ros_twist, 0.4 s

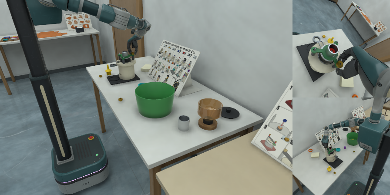R 545 51 938, -1 -1 -100, -46 89 0, 25, tips 15 27 124, 24 67 126, 7 67 126, -10 40 66, -21 39 59. Base. Camera 29 -1288 1333, 36 80 -48, 90 -43 -4

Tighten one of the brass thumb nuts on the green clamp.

twist: {linear: {x: 0.000, y: 0.001, z: -0.006}, angular: {x: 0.02, y: 0.00, z: 0.25}}
gripper: {position: 0.003}
thumb: {thumb_x: 0.006, thumb_y: 0.053, thumb_z: -0.023}
index: {index_x: -0.005, index_y: -0.018, index_z: -0.010}
middle: {middle_x: -0.003, middle_y: -0.015, middle_z: -0.013}
ring: {ring_x: 0.000, ring_y: 0.000, ring_z: -0.006}
little: {little_x: 0.002, little_y: 0.000, little_z: -0.008}
cmd_vel: {linear: {x: 0.000, y: 0.000}, angular: {z: 0.000}}
